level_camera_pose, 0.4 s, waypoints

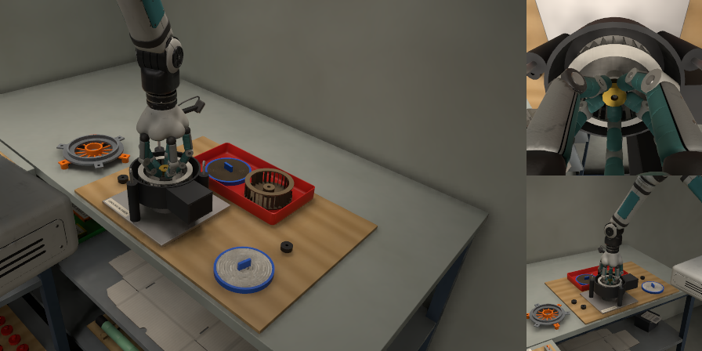R -173 539 858, 0 100 0, -11 0 -99, 21, tips 0 -19 146, 18 -6 146, 12 15 146, -10 15 146, -18 -6 146. Base. Camera 652, 4 53 84, 100 -7 0
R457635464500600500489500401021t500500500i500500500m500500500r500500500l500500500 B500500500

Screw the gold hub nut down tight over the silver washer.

R457635464500600500491500400022t500499500i501500500m500501500r500501500l499500500
